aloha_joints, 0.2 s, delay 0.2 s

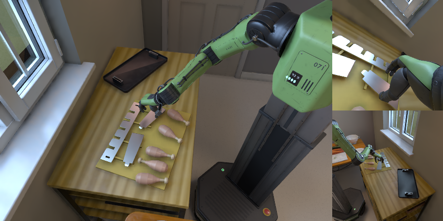R joints -19 42 108 -86 85, 321 -465 71, -10 -6 -99, 32 -95 3, 58, tips 15 10 124, 24 83 125, 6 83 125, -10 40 66. Torso joints 861. Base. Camera 715 133 913, -42 -50 -76, -78 63 1
[-0.336, 0.730, 1.877, -1.507, 1.476, 0.60, 0.015, 0.010, 0.124, 0.024, 0.083, 0.125, 0.006, 0.083, 0.125, -0.010, 0.040, 0.066, 0.861, 0.000, 0.000, 0.000]

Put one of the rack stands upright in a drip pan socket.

[-0.288, 0.704, 1.835, -1.561, 1.472, 0.60, 0.015, 0.011, 0.124, 0.023, 0.083, 0.125, 0.006, 0.084, 0.125, -0.010, 0.040, 0.066, 0.861, 0.000, 0.000, 0.000]
